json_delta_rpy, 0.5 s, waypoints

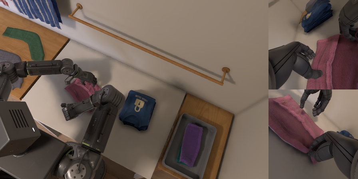R 387 11 819, 4 -1 -100, 97 -24 5, 0, tips 15 37 102, 20 50 105, 3 48 104, -11 45 102, -23 46 92. L 513 74 858, 1 -1 -100, -39 92 -1, 43, tips 13 -11 104, 18 -67 106, 4 -67 105, -11 -68 102, -23 -69 92. Base. Camera 94 -347 1999, 41 12 -90, 44 -90 8

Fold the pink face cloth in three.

{"right": {"position": {"x": -0.1, "y": 0.0, "z": -0.1}, "thumb": {"thumb_x": 2.1, "thumb_y": 23.9, "thumb_z": -14.0}, "index": {"index_x": -3.1, "index_y": -16.9, "index_z": -7.2}, "middle": {"middle_x": 0.5, "middle_y": -6.5, "middle_z": -2.9}, "ring": {"ring_x": 0.0, "ring_y": -0.1, "ring_z": 0.0}, "little": {"little_x": 0.1, "little_y": 0.0, "little_z": 0.0}}, "left": {"position": {"x": -29.0, "y": 52.8, "z": 11.6}, "rotation": {"roll": -1.5, "pitch": -0.5, "yaw": 20.5}, "grip": 0.51, "thumb": {"thumb_x": 0.0, "thumb_y": -0.7, "thumb_z": 0.0}, "index": {"index_x": 0.0, "index_y": 0.2, "index_z": 0.0}, "middle": {"middle_x": -0.3, "middle_y": 0.6, "middle_z": 0.5}, "ring": {"ring_x": 0.0, "ring_y": 0.2, "ring_z": 0.0}, "little": {"little_x": 0.0, "little_y": 0.4, "little_z": 0.0}}, "base": {"forward": 0.0, "left": -0.1, "turn_left": 0.0}}
